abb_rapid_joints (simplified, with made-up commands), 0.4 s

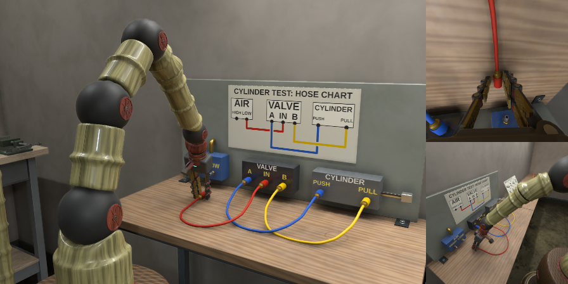R joints 3 18 22 98 13 19 -4, 697 -16 25, 40 5 -92, 17 98 13, 31. Torso joints 126. Base. Camera -592 -462 513, 93 29 -21, 30 -96 -1
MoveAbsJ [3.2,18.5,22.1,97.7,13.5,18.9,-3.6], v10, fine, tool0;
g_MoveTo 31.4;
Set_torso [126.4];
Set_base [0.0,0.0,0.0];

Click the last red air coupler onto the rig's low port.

MoveAbsJ [3.3,18.4,22.3,97.7,14.6,18.7,-4.8], v10, fine, tool0;
g_MoveTo 12.5;
Set_base [0.0,0.1,0.0];
